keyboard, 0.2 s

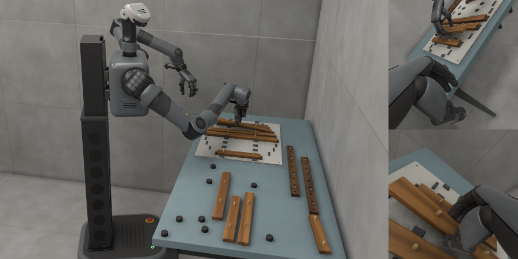R 255 764 1991, 0 100 3, 17 -3 98, 30, tips 17 23 123, 26 70 125, 6 70 125, -14 43 57. L -12 706 2271, -1 100 0, -81 0 58, 40, tips 17 -18 124, 26 -75 124, 6 -75 125, -13 -40 66. Base. Camera 814, 2 38 93, 100 -4 0

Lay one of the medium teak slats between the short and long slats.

R> f2 q1 l3 x16 L> x1
